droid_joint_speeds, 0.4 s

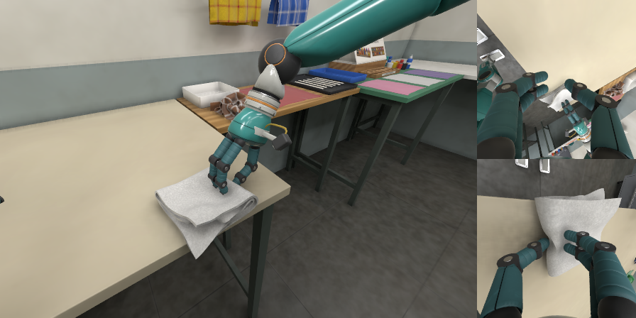R joints 69 67 -87 95 115 -46 -71, 429 -197 806, -5 50 -87, -12 86 50, 22, tips 0 -20 146, 12 20 147, -12 19 147. L joints 116 57 -129 122 -118 19 80, 425 96 905, 27 -40 -88, 85 -33 41, 25, tips 0 22 146, 12 -21 147, -12 -20 147. Torso joints 486. Base. Head -34 34. Camera 181 -50 1060, 68 -47 -57, -57 -82 0

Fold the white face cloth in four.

[-0.09, -0.03, 0.03, -0.11, 0.26, 0.03, -0.28, 1.00, 0.000, 0.068, -0.033, 0.000, -0.056, -0.022, 0.000, -0.053, -0.022, -0.01, -0.01, 0.00, -0.01, 0.00, -0.01, 0.00, 0.80, 0.000, 0.000, 0.000, 0.000, 0.000, 0.000, 0.000, 0.000, 0.000, 0.002, 0.000, 0.000, 0.000, 0.00, 0.00]
